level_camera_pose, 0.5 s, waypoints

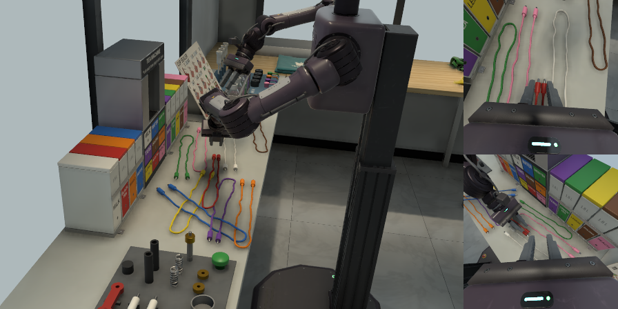R 6 595 1843, -49 74 -45, -67 0 74, 24. L -20 776 1700, -2 82 57, 100 1 3, 24. Base. Camera 1620, 2 44 90, 100 -5 0
R501649711451574455433500574024 L495694675498582557600501503024 B500500500

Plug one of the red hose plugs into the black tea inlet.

L493697675498582557600500502024
